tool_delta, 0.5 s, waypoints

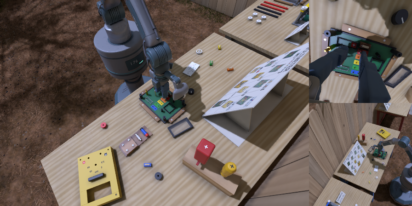R -35 658 471, 1 100 -1, 65 -1 -76, 34. Base. Camera 697, -11 84 54, 99 13 0

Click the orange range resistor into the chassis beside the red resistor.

R541514461500500490500 B500500500
